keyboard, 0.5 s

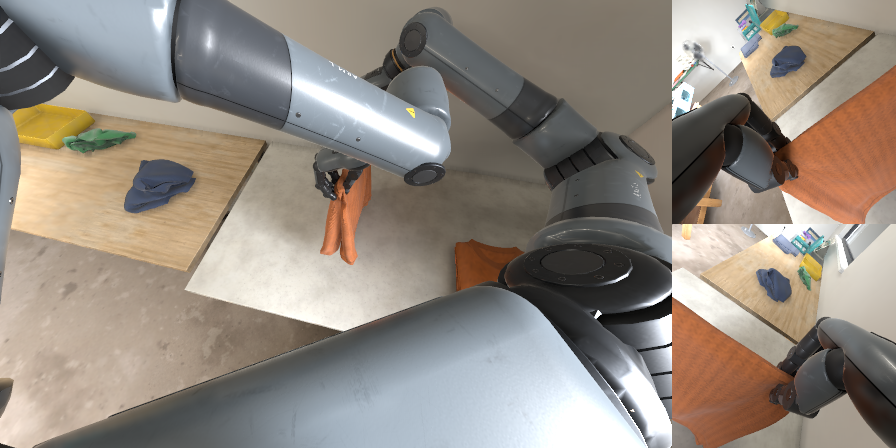R 62 356 524, -2 100 0, -96 -1 29, 3, tips 16 31 124, 24 49 125, 6 51 125, -13 49 122. L 5 356 318, 0 100 0, 96 0 -30, 3, tips 15 -31 124, 24 -50 125, 6 -52 125, -13 -49 122. Base. Head -18 58. Camera 730, 0 85 53, 100 0 0

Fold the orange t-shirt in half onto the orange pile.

R> r32 x3 L> r31 x3
